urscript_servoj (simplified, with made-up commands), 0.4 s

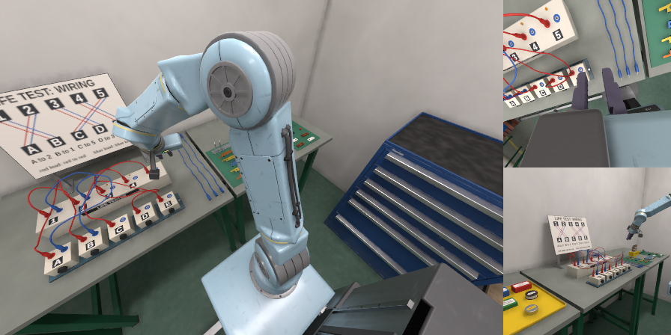R joints 8 13 35 112 -49 47 48, 523 135 1095, 44 -9 -89, -18 -98 0, 21. Torso joints 511. Base. Camera 3 138 1497, 54 -40 -74, -60 -80 0
servoj([0.1346, 0.2287, 0.6071, 1.9606, -0.8546, 0.8171, 0.8442])
rq_move(182)
set_torso([0.511])
set_base([0.000, 0.000, 0.0000])

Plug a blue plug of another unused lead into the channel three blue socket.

servoj([0.2558, 0.4581, 0.6170, 1.6934, -0.6612, 1.2923, 0.3783])
